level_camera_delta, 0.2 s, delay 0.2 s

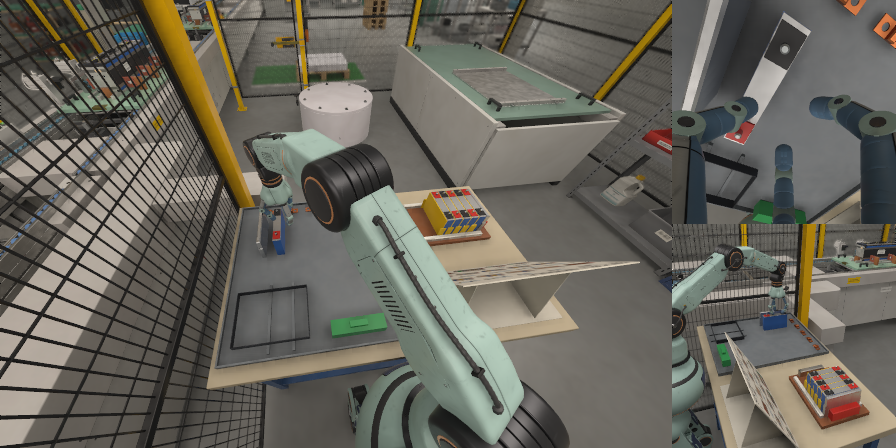R -179 571 507, 3 100 0, 99 -3 14, 52, tips 0 -34 147, 29 17 147, -29 17 147. Base. Camera 705, 0 77 64, 100 0 0

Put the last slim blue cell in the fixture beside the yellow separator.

R476506497500500503500t500500499i501501500m500501500 B500500500
